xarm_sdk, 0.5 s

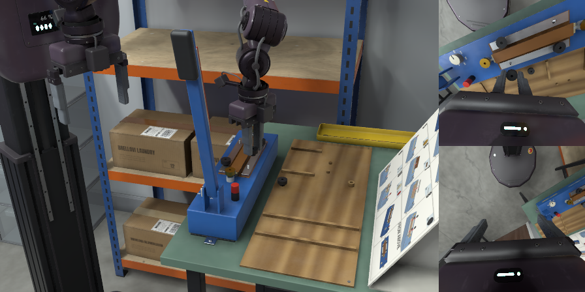R 267 -32 325, 0 0 -100, 0 100 0, 110. L 318 323 124, 0 0 -100, -5 100 0, 24. Base. Camera 1037 -448 676, -65 60 -46, 69 72 -3
right.set_servo_cartesian([267.3, -32.4, 324.8, -179.8, -0.1, 180.0])
right.set_gripper_position(850)
left.set_servo_cartesian([318.1, 323.4, 124.1, -179.9, -0.1, -177.3])
left.set_gripper_position(184)
base.move(0.0, 0.0, 0.0)

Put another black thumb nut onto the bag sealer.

right.set_servo_cartesian([267.5, -32.3, 324.7, -179.8, -0.2, 180.0])
left.set_servo_cartesian([308.1, 319.2, 100.3, -180.0, -0.3, -144.9])
left.set_gripper_position(99)
